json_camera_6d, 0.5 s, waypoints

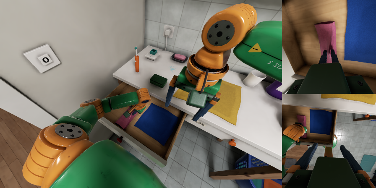R 126 49 331, 0 63 78, 84 43 -35, 80. L -54 111 639, -28 45 85, 78 62 -7, 14. Camera 1343, 0 -63 -78
{"right": {"position": [0.126, 0.049, 0.331], "rotation": [0.549, -0.649, 0.526, 0.836, 0.425, -0.347], "gripper": 0.080}, "left": {"position": [-0.054, 0.111, 0.639], "rotation": [0.559, -0.641, 0.525, 0.779, 0.623, -0.070], "gripper": 0.014}}

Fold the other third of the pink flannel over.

{"right": {"position": [0.125, 0.049, 0.331], "rotation": [0.549, -0.649, 0.527, 0.836, 0.425, -0.347], "gripper": 0.080}, "left": {"position": [-0.040, 0.097, 0.628], "rotation": [0.560, -0.642, 0.523, 0.780, 0.622, -0.072], "gripper": 0.024}}
